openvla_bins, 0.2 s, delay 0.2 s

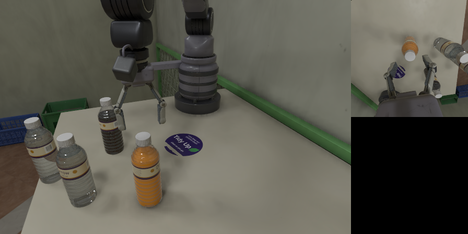R -63 6 389, 2 89 46, -96 15 -25, 62. Camera 1142, -2 -88 -47

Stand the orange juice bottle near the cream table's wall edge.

128 135 131 128 128 128 172
